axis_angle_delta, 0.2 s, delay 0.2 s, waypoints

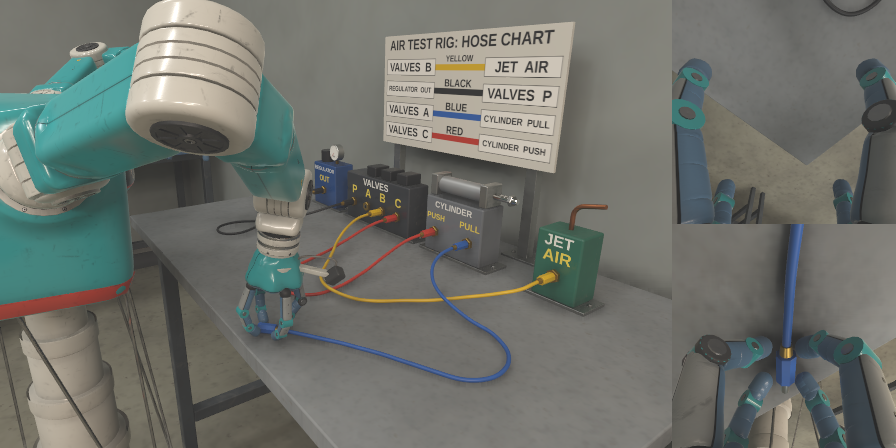R 283 -336 14, -9 12 -99, -100 -4 9, 30, tips 0 -21 122, 21 0 122, 0 22 123, -22 0 123. L 370 327 170, 0 0 -100, 0 -100 0, 126, tips 0 73 123, 73 0 123, 0 -73 123, -73 0 123. Base. Camera 45 -945 385, 48 82 -31, 86 -51 -1

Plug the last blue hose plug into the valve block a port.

right position: 0.1 -0.4 -0.5; rotation: -0.18 0.98 -0.07 0.7; gripper: 1.8; thumb: 0.0 0.7 0.1; index: -0.5 0.0 0.1; middle: 0.0 -0.8 0.0; ring: 0.8 0.0 0.0
left position: 0.0 -0.1 0.0; rotation: -0.77 0.18 -0.62 0.3
base: -0.1 0.0 0.0
